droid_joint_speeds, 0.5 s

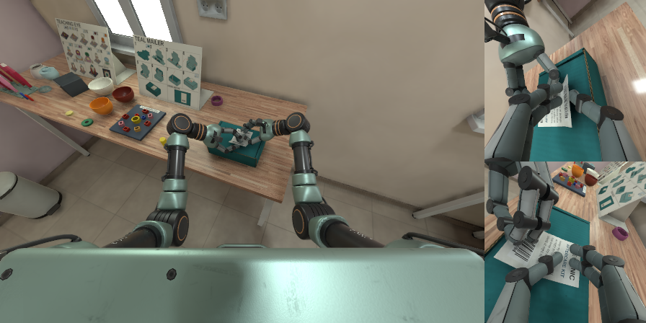R joints 24 -6 84 46 -82 1, 608 -12 90, 32 79 -53, 92 -11 38, 9, tips 0 -12 144, 12 15 146, -12 13 146. L joints 20 -5 93 50 -95 -29, 546 20 100, 16 -81 -56, -67 33 -67, 7, tips 0 13 145, 12 -11 146, -12 -11 146. Torso joints 626. Base. Head 0 57. Camera 119 -1 624, 54 0 -84, 0 -100 0

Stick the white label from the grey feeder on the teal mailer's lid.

[0.00, 0.00, 0.00, 0.00, 0.00, 0.00, 0.74, 0.000, -0.005, 0.000, 0.000, 0.000, 0.000, 0.000, 0.002, 0.000, -0.01, 0.00, 0.02, 0.00, -0.01, 0.01, 0.93, 0.000, 0.003, 0.001, 0.000, -0.002, 0.000, 0.000, -0.003, 0.000, 0.000, 0.000, 0.000, 0.000, 0.00, 0.00]
